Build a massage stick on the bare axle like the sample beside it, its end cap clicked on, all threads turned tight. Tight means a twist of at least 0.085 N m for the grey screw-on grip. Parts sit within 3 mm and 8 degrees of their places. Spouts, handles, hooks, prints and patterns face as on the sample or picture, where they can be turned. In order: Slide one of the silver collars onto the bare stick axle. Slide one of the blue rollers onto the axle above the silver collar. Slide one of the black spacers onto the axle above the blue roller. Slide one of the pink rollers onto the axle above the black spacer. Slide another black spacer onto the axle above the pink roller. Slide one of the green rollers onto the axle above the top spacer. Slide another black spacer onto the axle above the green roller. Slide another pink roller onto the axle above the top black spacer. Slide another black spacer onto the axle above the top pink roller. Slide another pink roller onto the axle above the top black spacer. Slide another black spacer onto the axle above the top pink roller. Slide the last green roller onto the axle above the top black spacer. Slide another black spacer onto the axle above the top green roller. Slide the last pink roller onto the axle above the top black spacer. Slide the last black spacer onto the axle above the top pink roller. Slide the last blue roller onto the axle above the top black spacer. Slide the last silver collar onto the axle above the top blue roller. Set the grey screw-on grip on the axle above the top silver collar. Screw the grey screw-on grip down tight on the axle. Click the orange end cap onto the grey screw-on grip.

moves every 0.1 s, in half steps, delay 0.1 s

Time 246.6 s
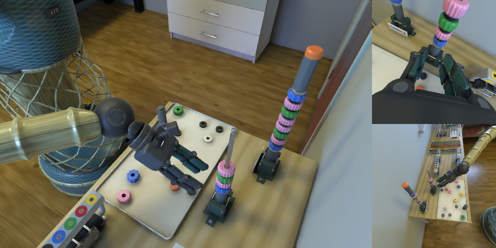C548 R501642333572564473465500406040e353584300

R496538514500512500500
R498518507
hold
hold
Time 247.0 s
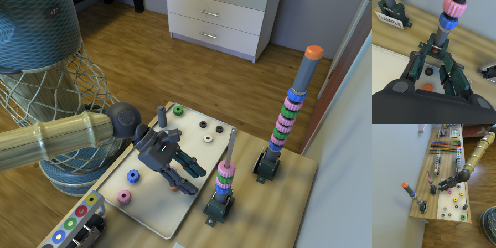C548 R501649335570564468458501409040e355588301

hold
R502520501
R504540501
R502544501
